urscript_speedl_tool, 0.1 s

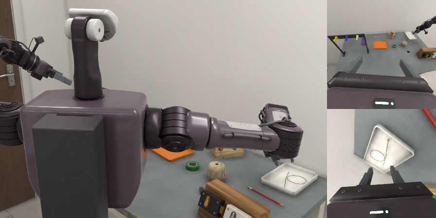R 481 666 1324, 44 82 36, -90 38 23, 50. L -385 340 1375, 71 55 44, 52 2 -86, 110. Base. Camera 777, 0 32 95, 100 0 0

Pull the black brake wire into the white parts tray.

speedl(in_tool([0.000, -0.010, -0.085, -0.05, -0.01, 0.02]), a=5) # right
rq_move(127) # right
speedl(in_tool([-0.002, -0.001, -0.003, 0.00, 0.00, 0.00]), a=5) # left
rq_move(0) # left
set_base([0.000, 0.000, 0.00])
